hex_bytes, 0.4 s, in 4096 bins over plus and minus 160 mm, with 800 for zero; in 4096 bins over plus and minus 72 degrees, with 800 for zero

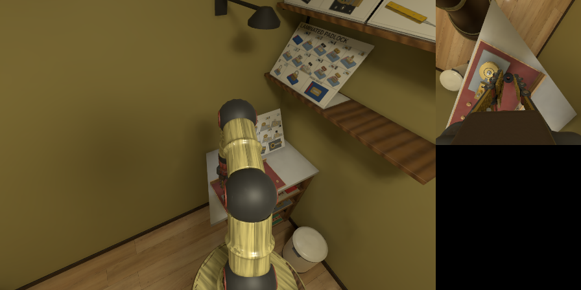R 44 989 628, 0 100 0, -84 0 54, 24. Base. Camera 1084, 0 71 70, 100 0 0

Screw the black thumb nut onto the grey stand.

86F5DC7D77FD7FA604E2F800800800
